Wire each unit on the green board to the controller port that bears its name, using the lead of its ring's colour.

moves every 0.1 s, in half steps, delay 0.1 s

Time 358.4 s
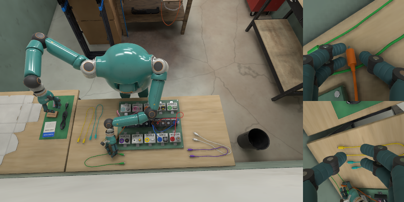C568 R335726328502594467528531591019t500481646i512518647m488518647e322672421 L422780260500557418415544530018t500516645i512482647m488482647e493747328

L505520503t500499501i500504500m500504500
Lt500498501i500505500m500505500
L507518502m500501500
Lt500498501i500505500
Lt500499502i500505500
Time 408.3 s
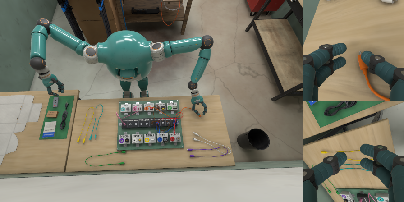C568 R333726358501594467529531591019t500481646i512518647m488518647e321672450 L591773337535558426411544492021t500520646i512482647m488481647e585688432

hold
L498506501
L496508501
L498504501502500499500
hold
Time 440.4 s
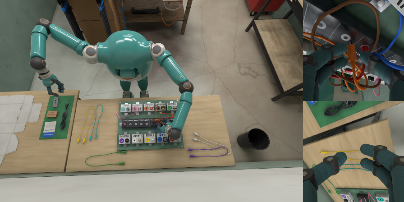C568 R333726358501594467529531591019t500481646i512518647m488518647e320672450 L514768314474585547418507443018t500518646i512483647m488484646e550708357

hold
hold
L498500501496498501500t500499500i500501500m500501500
L496500501492496501500
L498498501490494501500
L498498501492494503500
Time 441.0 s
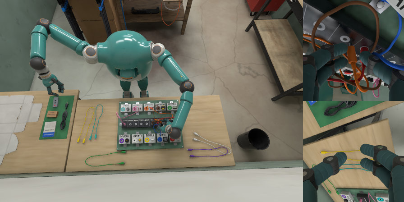C568 R333726358501594467529531591019t500481646i512518647m488518647e320672450 L514768314474585545419505442017t500517646i512484647m488484646e552708359

L498500501496496501500
hold
hold
Lt500496500i500504500m500503500
Lt500495500i500505500m500504500
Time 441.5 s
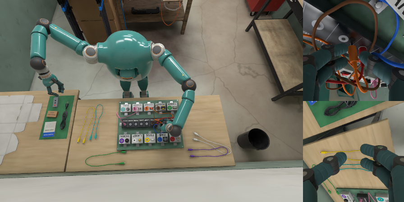C568 R333726358501594467529531591019t500481646i512518647m488518647e320672450 L514768314472587540421502439016t500517646i512484647m488484646e554708360

Lt500495500i500505500m500504500
Lt500495500i500505500m500504500
Lt500499500i500505500m500499500
Lt500501500i500505500
Li500505500
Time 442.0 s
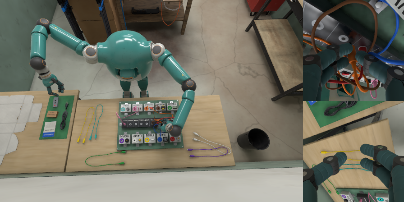C568 R333726358501594467529531591019t500481646i512518647m488518647e320672450 L514768314472587540421502439006t500512646i512491647m488486647e554708360

Li500505500m500501500
Li500505500
Lt500498500i500501500
Lt500490496i500506497m500507498
Lt500481491i500512493m500514494
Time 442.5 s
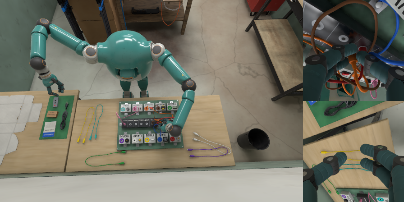C568 R333726358501594467528531591019t500481646i512518647m488518647e320672450 L514768314472587540421502439004t500512646i512497647m488486647e554708360

L500498500t500477487i500517490m500519491
L502492499499502503500i500514493m500519492
L504486499497502505500
L508488499497506511500t500481490i500511494
L512494498495510516500
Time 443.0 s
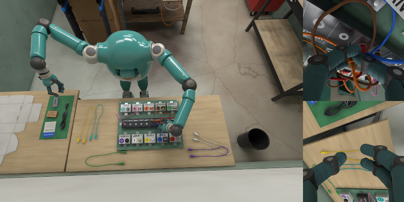C568 R333726358501594467528531591019t500481646i512518647m488518647e320672450 L514766314470587539420499440000t500507644i512503644m488486647e555707361

L514496498494512521500
L515496499495512523500
L515498499494512521500
L510498499495508516500
L506498498499504509500
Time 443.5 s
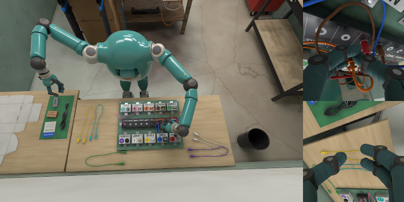C568 R333726358501594467528531591019t500481646i512518647m488518647e320672450 L518765313458582539416480450000t500507644i512503644m488486647e558709363

hold
hold
hold
L501506502506502500500
L503514501513502500500
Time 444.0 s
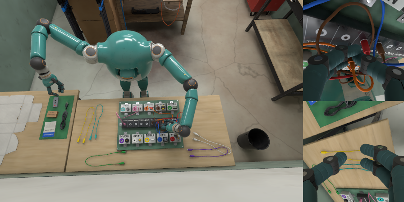C568 R333726358501594467529531591019t500481646i512518647m488518647e320672450 L518765313456581539416478451000t500507644i512503644m488486647e558710363

L502518499513500500500
L500516500
L501514502
L501512502
L500508500
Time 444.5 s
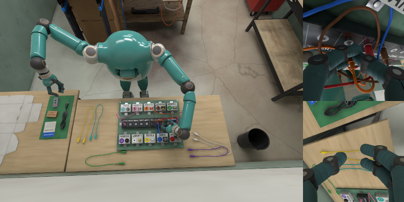C568 R333726358501594467528531591019t500481646i512518647m488518647e320672450 L518769314456578545415482450000t500507644i512503644m488486647e554713360

hold
hold
L499506503e504494501
L497506503497500497500
hold
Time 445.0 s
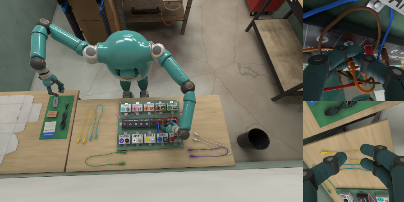C568 R333726358501594467528531591019t500481646i512518647m488518647e320672450 L518769314457578545415482450000t500507644i512503644m488486647e554713360

hold
hold
L502508499t500478487i500514492m500522490
L502510499t500474483i500517489m500526487
L502510499t500473482i500518488m500527487
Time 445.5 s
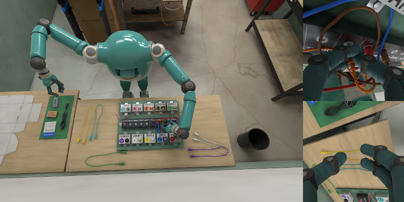C568 R333726358501594467529531591019t500481646i512518647m488518647e321672450 L518769314457579544415482450000t500507644i512503644m488486647e554712361

hold
hold
L500512500i500517489
L500514500
hold
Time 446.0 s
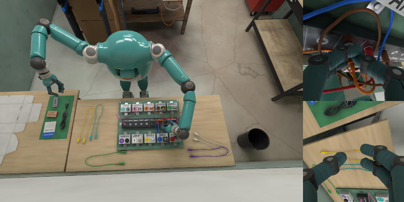C568 R333726358501594467529531591019t500481646i512518647m488518647e321672450 L518770314457579544415482450000t500506643i512504643m488486647e554712360

hold
L501518502
L501522502
hold
hold
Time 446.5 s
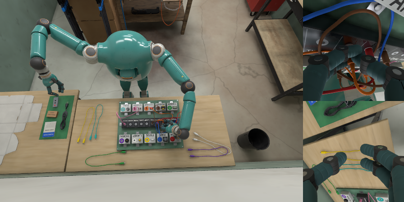C568 R333726358501594467529531591019t500481646i512518647m488518647e321672450 L518771314457579544415482450000t500506643i512504643m488486647e554713360

hold
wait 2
L501506502
L501502502t500475484m500526487
L501500502t500483490i500508494m500520491
Lt500499499i500492501m500507497
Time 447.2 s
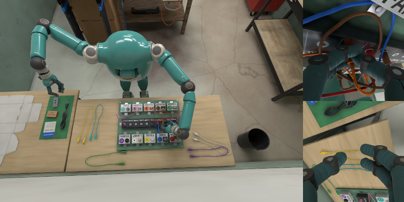C568 R333726358501594467529531591019t500481646i512518647m488518647e321672450 L518771314457579544415482450000t500506643i512504643m488486647e554713361

Lt500511502i500481503m500498499
Lt500513503i500481504m500496500
Lt500513503i500485503m500496500
Lt500507501
Lt500502500i500494501m500497500
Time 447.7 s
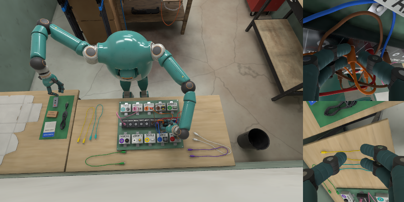C568 R333726358501594467528531591019t500481646i512518647m488518647e321672450 L518771314457579544415482450013t500516645i512488646m488484646e555713361

Lt500499500i500494501
hold
Lt500499500i500494501
hold
Li500494502m500500501
L502500499
L505486496
L508468493m500501500
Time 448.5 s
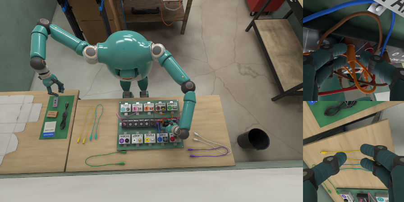C568 R333726358501594467529531591019t500481646i512518647m488518647e321672450 L519770314458579544415482450021t500519646i512481647m488481647e554713361

L509444489i500501500
L513430487i500503499
L514424485
L515428487
L508440491
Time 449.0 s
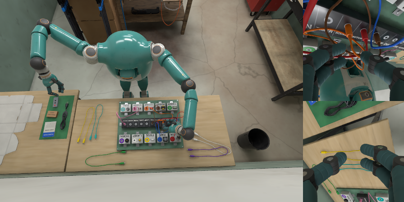C568 R333726358501594467528531591019t500481646i512518647m488518647e321672450 L522755311457579544415482450021t500519646i512481647m488482647e553706359

L503456497i500501500
L500478500
hold
hold
hold
hold
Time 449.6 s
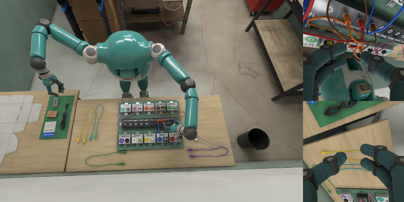C568 R333726358501594467528531591019t500481646i512518647m488518647e321672450 L523745310457579544415482450020t500519646i512482647m488482647e551701358

B501500500
B509500500
B524499500
B539499499
B549499499
B551499500
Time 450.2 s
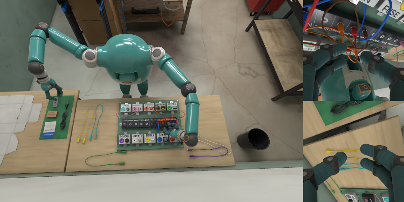C568 R333726346501594467529532590019t500481646i512518647m488518647e321672441 L522745298458579544415482450020t500519646i512482647m488482647e551701349

B546499500
B535499499
B519499499
hold
L501496508498500501500
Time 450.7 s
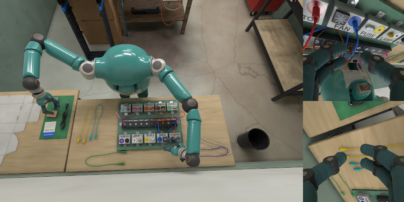C568 R333726326501595467529531591019t500481646i512518647m488518647e321672420 L523746277458579545415482450020t500519646i512482647m488482647e551702327

hold
hold
hold
hold
hold
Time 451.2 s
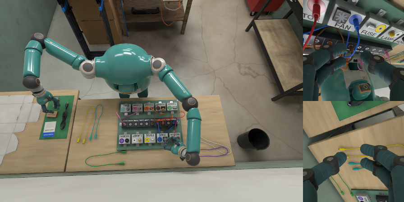C568 R333726327501594467529531591019t500481646i512518647m488518647e321672420 L523746279457579544415482450020t500519646i512482647m488482647e552702327

hold
hold
hold
R500506500510500499500
R499514498520500498500
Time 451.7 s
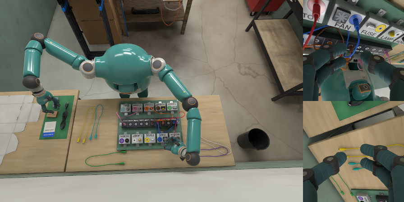C568 R333726327501595468529530591019t500481646i512518647m488518647e321672420 L523746279457579544415482450020t500519646i512482647m488482647e551702327

R500522494530500496500
R500526494539500496500
R501530496543500496500
R501530496541500497500
R499524496533500498500
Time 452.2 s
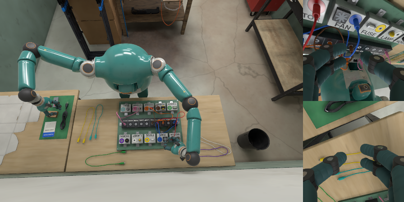C568 R333733327505600501529498596019t500481646i512518647m488518647e316672402 L523746279457579544415482450020t500519646i512482647m488482647e551702327

R499518498524500496500
R500510500512500498500
R500502500504500501500
hold
R500500500
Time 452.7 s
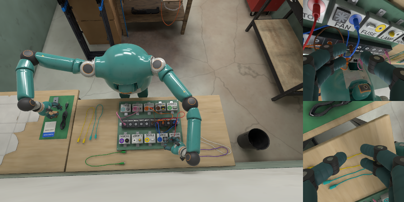C568 R333736327506598516529483594019t500481646i512518647m488518647e313675390 L523745279457579544415482450020t500519646i512482647m488482647e551702327

Rt500499500i500501500m500501500 L501498502
R500496500 L506486511496502499500
R500492500 L514470523487504498500
L523452537478508497500
L531442551470512493500
L538436563461518490500
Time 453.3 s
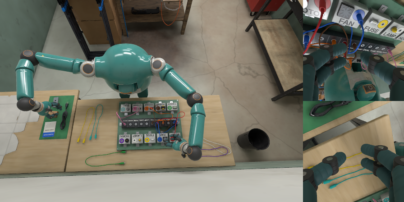C568 R333735327506598516529483594021t500480646i512519647m488518647e313675390 L526739283460584537413479455020t500519646i512482647m488482647e560698334

L544434576453522486500
L552450588448526483500
L558470599447530480500
L558488599450530476500
L556498593456526475500
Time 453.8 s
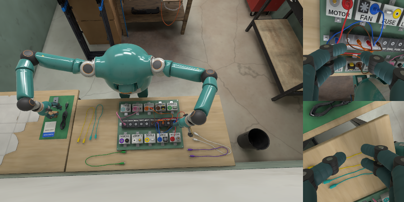C568 R333735327506598516529483594021t500480646i512519647m488518647e313675390 L539725304479598502403480486020t500519646i512482647m488482647e581685369

L548502581465522478500
L540502571473518482500e486470635
L533502556480512485500e481484609
L530500545486508490500
L525502538491506490500
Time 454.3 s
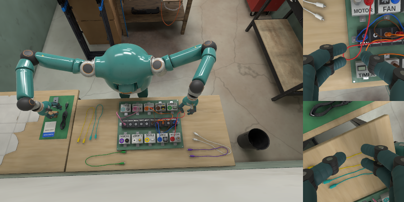C568 R333735327506598516529483594021t500480646i512519647m488518647e313675390 L551724324497596473400500510020t500519646i512482647m488482647e580675410

L521502533491506492500
L513502521
L504500507
L500502500500500500500
hold
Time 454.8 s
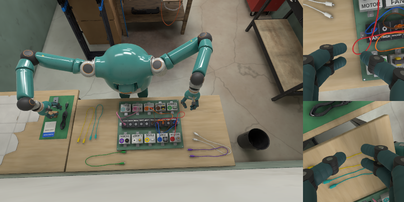C568 R333735327506599516529483594021t500480646i512519647m488518647e313675390 L556724331501594467401506514020t500519646i512482647m488482647e576674423

hold
hold
R501500497500502500500
R504502488499506498500
R511506477499512496500
R518508465498518494500
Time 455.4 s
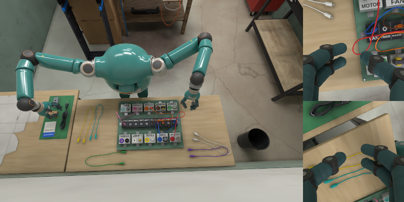C568 R334735326507599516531483594021t500480646i512519647m488518647e313676389 L556725331501594467401506514020t500519646i512482647m488482647e576674423

R524510452497524491500
R532512439496532489500
R540514430498538488500
R548514421501542485500
R556516414504548482500
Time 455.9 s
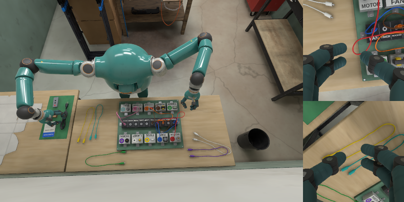C568 R342738312519598510553481583021t500480646i512519647m488518647e313681377 L556725331501594467401506514020t500519646i512482647m488482647e576674423

R567518409506552479500
R578518405510556478500e520532420
R586516404515558476500
R593516404522560476500
R598520407525560475500 L500500500
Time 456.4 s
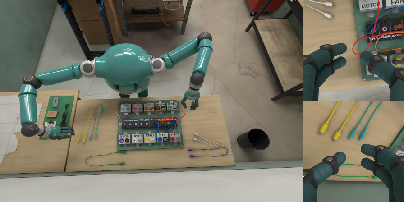C568 R362742286542591504580461546021t500480646i512519647m488518647e317691355 L556725331501594467401506514020t500519646i512482647m488482647e576673423

R603518411527558474500
R608518418532558475500
R610518426536556475500
R610516432539554477500
R608516439541550476500
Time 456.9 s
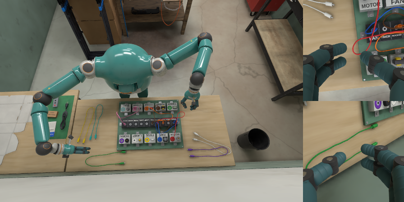C568 R388746264561579501579439491021t500480646i512519647m488518647e331702333 L556725331501594467401506514020t500519646i512482647m488482647e576673423

R603516449539546479500
R598516457538542481500
R589512464537536484500
R581512471534530487500
R571510479530526488500
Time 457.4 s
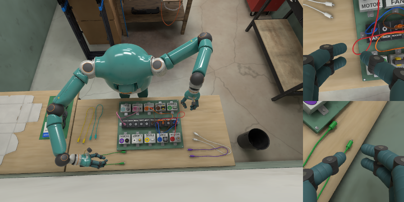C568 R420750249576564499548442434021t500480646i512519647m488518647e350711319 L556725331501594467401506514020t500519646i512482647m488482647e576673423

R556510486524522490500
R542508488518516492500
R529504493513510496500
R518502496508506497500
hold
